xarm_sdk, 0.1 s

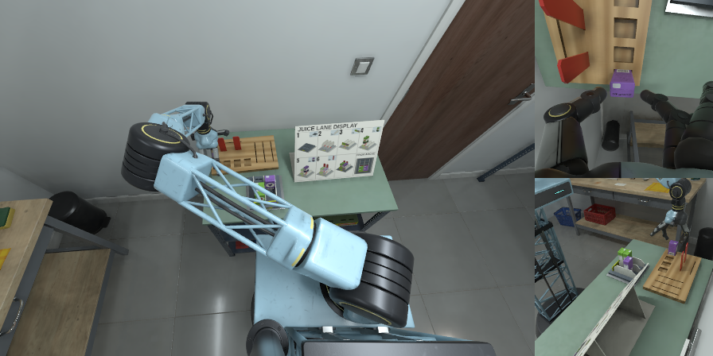R 668 478 134, 0 0 -100, -99 -13 0, 58, tips 0 -42 176, 30 125 157, 0 39 178, -30 125 157. Base. Camera 5 204 1070, 49 0 -87, 1 -100 0
arm.set_servo_cartesian([667.8, 478.0, 134.1, -179.9, 0.0, -82.7])
arm.set_gripper_position(321)
arm.move_thumb(0.0, -41.7, 176.1)
arm.move_index(30.3, 124.7, 156.7)
arm.move_middle(0.0, 39.2, 178.4)
arm.move_ring(-30.3, 124.6, 156.9)
base.move(0.0, 0.0, 0.0)

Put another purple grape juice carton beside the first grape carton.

arm.set_servo_cartesian([669.9, 478.4, 117.7, -179.9, 0.0, -82.7])
arm.set_gripper_position(320)
arm.move_thumb(0.0, -41.6, 176.2)
arm.move_index(30.3, 124.2, 157.2)
arm.move_middle(0.0, 39.1, 178.5)
arm.move_ring(-30.3, 124.2, 157.4)
